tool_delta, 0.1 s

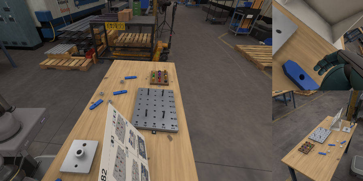R -338 600 154, 0 100 0, 95 0 -30, 43, tips 13 12 104, 18 67 105, 3 67 105. Base. Camera 633, -1 61 79, 100 1 0

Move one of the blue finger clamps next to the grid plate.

R506499503500500500501t500500500i500500500m500500500
